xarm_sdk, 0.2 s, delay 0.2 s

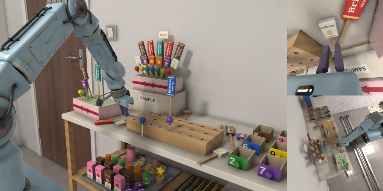R 656 151 52, 25 -7 -96, 27 96 1, 13. Base. Camera -96 -557 391, 76 60 -25, 62 -78 1
arm.set_servo_cartesian([655.7, 151.1, 52.0, 179.7, 15.2, 164.3])
arm.set_gripper_position(157)
base.move(0.0, 0.0, 0.0)

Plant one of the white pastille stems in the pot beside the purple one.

arm.set_servo_cartesian([663.3, 149.8, 20.8, 179.7, 15.2, 164.2])
